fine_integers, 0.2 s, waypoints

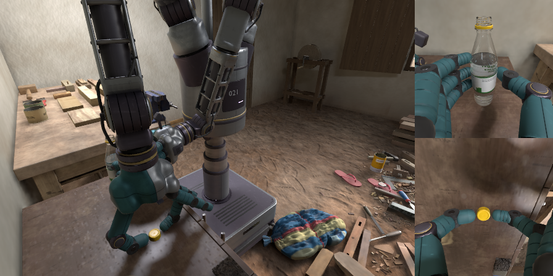R 499 -609 2, 0 0 -100, -10 100 0, 36, tips 0 -34 208, 37 163 208, 0 30 210, -37 163 208. L 265 -606 99, 4 -99 -14, -100 -4 0, 54, tips 0 42 231, 37 -39 235, 0 -40 234, -37 -40 235. Camera 922 -730 491, -72 53 -45, 61 79 -4
49874,-60914,208,1516,-31362,23,3568,0,-3356,20777,3685,16317,20769,0,3041,21035,-3685,16333,20755,26535,-60594,9897,13387,-12916,11672,5362,0,4236,23125,3685,-3895,23455,0,-3956,23443,-3685,-3994,23461

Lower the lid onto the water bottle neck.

49983,-60900,147,1517,-31363,44,3293,0,-3156,20677,3685,16017,21069,0,2741,20835,-3685,16033,21055,26557,-60571,9905,13387,-12906,11667,3873,0,1982,22415,3685,-2639,23167,0,-2786,23157,-3685,-2727,23163
